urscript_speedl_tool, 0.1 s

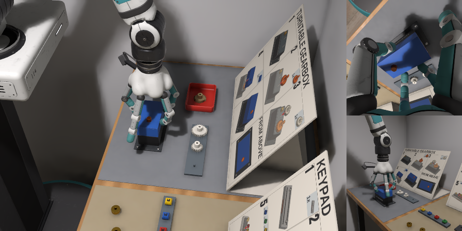R -67 764 805, -1 100 1, 99 2 -17, 62, tips 0 -39 147, 92 -30 144, 22 32 146, -22 32 146, -99 -32 141. Camera 835, -1 69 72, 100 2 0

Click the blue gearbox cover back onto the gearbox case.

speedl(in_tool([-0.002, -0.002, -0.172, 0.00, 0.00, 0.00]), a=5)
rq_move(119)
set_thumb([0.000, -0.017, 0.008])
set_index([0.021, -0.008, -0.018])
set_middle([0.006, 0.010, 0.009])
set_ring([-0.018, 0.019, 0.012])
set_little([0.000, 0.000, 0.000])
